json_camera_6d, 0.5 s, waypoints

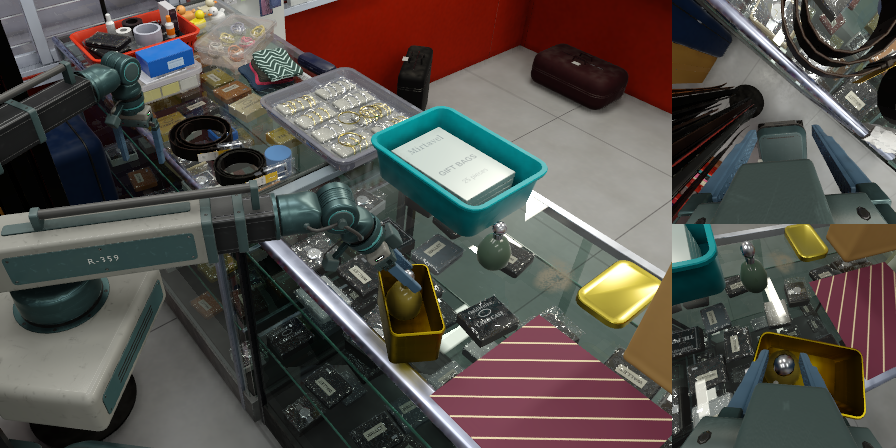R 138 97 1147, 57 52 63, 21 66 -73, 44. L -474 -165 1506, 0 74 67, 99 9 -9, 80. Camera 944, 0 -74 -67
{"right": {"position": [0.138, 0.097, 1.147], "rotation": [0.792, -0.548, -0.270, 0.207, 0.657, -0.725], "gripper": 0.044}, "left": {"position": [-0.474, -0.165, 1.506], "rotation": [0.129, -0.663, 0.738, 0.992, 0.087, -0.095], "gripper": 0.080}}

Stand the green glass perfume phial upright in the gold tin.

{"right": {"position": [0.170, 0.052, 1.137], "rotation": [0.624, -0.670, -0.403, 0.233, 0.652, -0.722], "gripper": 0.049}, "left": {"position": [-0.474, -0.165, 1.506], "rotation": [0.129, -0.663, 0.737, 0.992, 0.087, -0.095], "gripper": 0.080}}
